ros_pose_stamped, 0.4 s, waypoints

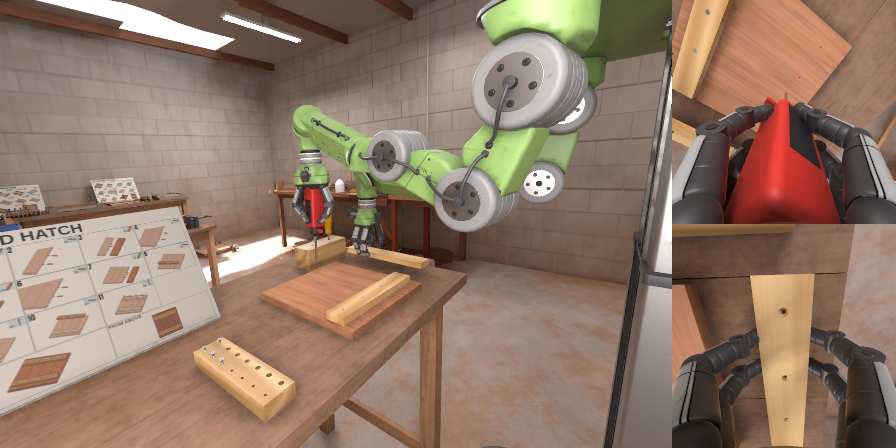R 593 -121 44, 0 0 -100, -1 -100 0, 43, tips 19 -29 145, 18 30 146, -18 30 146, -18 -29 146. L 594 125 202, 0 0 -100, 85 52 0, 18, tips 21 16 144, 18 -18 145, -18 -16 145, -18 18 145. Base. Camera -10 708 364, 65 -73 -21, -75 -66 -6
right_pose: {position: {x: 0.5928, y: -0.1207, z: 0.0444}, orientation: {x: -1.000, y: 0.004, z: -0.002, w: 0.001}}
right_gripper: {position: 0.0429}
right_thumb: {thumb_x: 0.0185, thumb_y: -0.0289, thumb_z: 0.1455}
right_index: {index_x: 0.0184, index_y: 0.0300, index_z: 0.1456}
right_middle: {middle_x: -0.0184, middle_y: 0.0301, middle_z: 0.1459}
right_ring: {ring_x: -0.0184, ring_y: -0.0289, ring_z: 0.1459}
left_pose: {position: {x: 0.5936, y: 0.1251, z: 0.2019}, orientation: {x: -0.487, y: -0.873, z: 0.000, w: 0.000}}
left_gripper: {position: 0.0176}
left_thumb: {thumb_x: 0.0210, thumb_y: 0.0157, thumb_z: 0.1442}
left_index: {index_x: 0.0184, index_y: -0.0179, index_z: 0.1449}
left_middle: {middle_x: -0.0184, middle_y: -0.0161, middle_z: 0.1449}
left_ring: {ring_x: -0.0184, ring_y: 0.0176, ring_z: 0.1447}
base: {forward: 0.0000, left: 0.0000, turn_left: 0.000}

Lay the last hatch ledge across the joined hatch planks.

right_pose: {position: {x: 0.5941, y: -0.0967, z: 0.0876}, orientation: {x: -0.995, y: 0.101, z: 0.000, w: 0.000}}
right_gripper: {position: 0.0285}
right_thumb: {thumb_x: 0.0185, thumb_y: 0.0043, thumb_z: 0.1306}
right_index: {index_x: 0.0184, index_y: -0.0176, index_z: 0.1206}
right_middle: {middle_x: -0.0184, middle_y: -0.0179, middle_z: 0.1207}
right_ring: {ring_x: -0.0184, ring_y: 0.0185, ring_z: 0.1204}
left_pose: {position: {x: 0.5943, y: 0.2064, z: 0.2331}, orientation: {x: -0.487, y: -0.873, z: 0.001, w: 0.001}}
left_gripper: {position: 0.0030}
left_thumb: {thumb_x: 0.0183, thumb_y: -0.0142, thumb_z: 0.1273}
left_index: {index_x: 0.0184, index_y: 0.0258, index_z: 0.1161}
left_middle: {middle_x: -0.0184, middle_y: 0.0265, middle_z: 0.1160}
left_ring: {ring_x: -0.0184, ring_y: -0.0245, ring_z: 0.1167}
base: {forward: 0.0001, left: 0.0000, turn_left: 0.000}
